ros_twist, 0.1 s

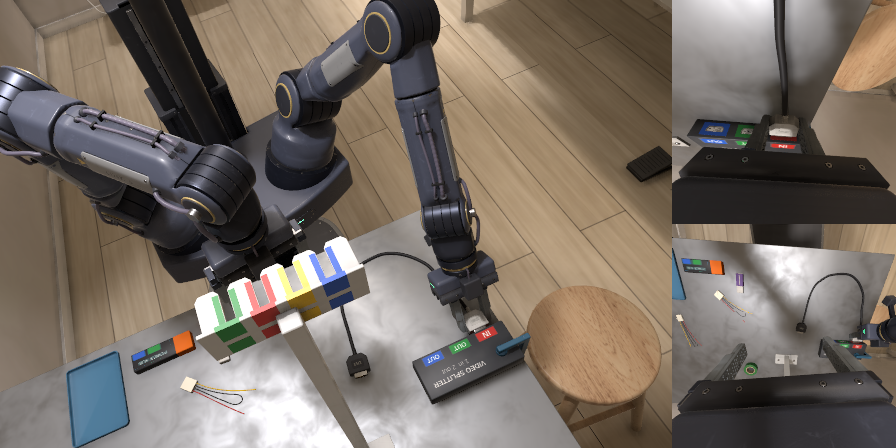R 441 -58 303, 0 0 -100, 0 100 0, 110. L 566 230 21, 49 -8 -87, 15 99 0, 39. Camera 860 -68 961, -55 17 -82, 50 85 -16

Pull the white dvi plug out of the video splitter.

right_twist: {linear: {x: 0.001, y: -0.002, z: 0.000}, angular: {x: 0.00, y: 0.00, z: 0.00}}
right_gripper: {position: 0.110}
left_twist: {linear: {x: 0.025, y: -0.006, z: 0.001}, angular: {x: 0.00, y: 0.00, z: 0.00}}
left_gripper: {position: 0.029}
